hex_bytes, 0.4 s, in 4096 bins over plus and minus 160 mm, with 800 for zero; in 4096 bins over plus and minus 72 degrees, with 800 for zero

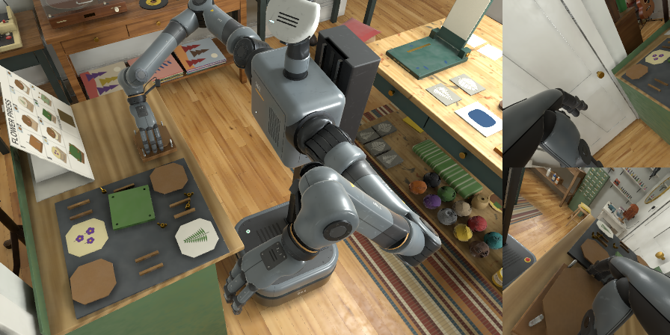R -358 1001 938, -4 100 -3, 42 -1 -91, 96, tips 17 -20 118, 30 112 121, 6 112 123, -18 110 120. L 17 679 272, 0 100 0, 92 0 40, 96, tips 17 13 122, 29 -106 123, 6 -107 125, -18 -107 121. Base. Camera 1046, 0 78 62, 100 0 0

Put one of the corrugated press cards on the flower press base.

8118038BA800800800000800800800800800800800800800800800800800800800800800800000800800800800800800800800800800800800800800800
